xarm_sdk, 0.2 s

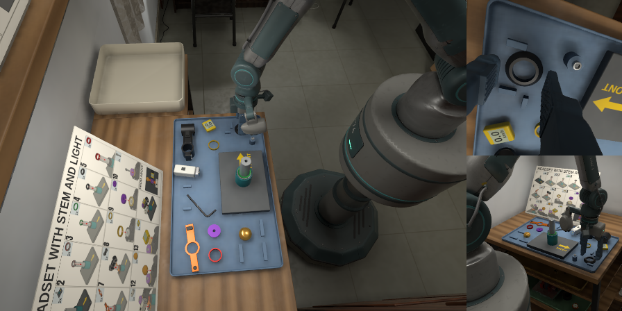R 519 57 38, -2 8 -100, -29 95 9, 51. Camera 464 571 801, 8 -48 -88, -98 -22 3
arm.set_servo_cartesian([519.2, 57.0, 37.8, 175.1, 0.2, -162.8])
arm.set_gripper_position(479)

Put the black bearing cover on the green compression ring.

arm.set_servo_cartesian([519.1, 56.8, 33.6, 175.1, 0.2, -162.9])
